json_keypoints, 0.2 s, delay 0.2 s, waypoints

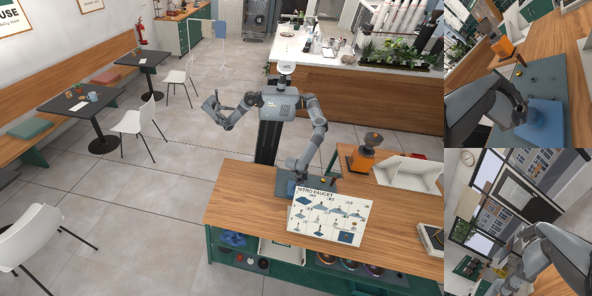R 418 -365 515, 42 91 1, 90 -42 -10, 96, tips 17 -13 122, 29 106 123, 6 107 125, -18 107 121. L 599 150 134, 1 0 -100, 53 -85 0, 21, tips 17 -28 123, 25 -65 125, 6 -65 124, -13 -40 63. Base. Camera 1649 -282 1315, -74 -8 -67, -11 99 0
{"right": {"points": [368.1, -473.9, 513.5, 365.8, -340.8, 520.5, 470.7, -389.0, 509.2], "thumb": [16.8, -12.7, 121.9], "index": [29.1, 106.0, 123.5], "middle": [5.6, 107.0, 124.6], "ring": [-18.0, 106.8, 121.1]}, "left": {"points": [597.5, 149.5, 254.5, 609.6, 132.7, 134.5, 588.1, 167.3, 134.4], "thumb": [17.3, -27.6, 123.1], "index": [25.1, -64.9, 124.6], "middle": [5.6, -64.8, 123.7], "ring": [-13.2, -40.3, 62.9]}, "base": [0.0, 0.0, 0.000]}

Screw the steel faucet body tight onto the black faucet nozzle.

{"right": {"points": [367.2, -474.1, 513.8, 364.9, -341.0, 520.7, 469.9, -389.2, 509.5]}, "left": {"points": [597.1, 149.4, 254.5, 612.1, 123.4, 134.6, 584.8, 176.1, 134.5], "thumb": [16.8, -18.5, 123.1], "index": [26.3, -75.9, 124.6], "middle": [5.6, -74.9, 124.7], "ring": [-13.2, -40.4, 65.0]}, "base": [0.0, 0.0, 0.001]}
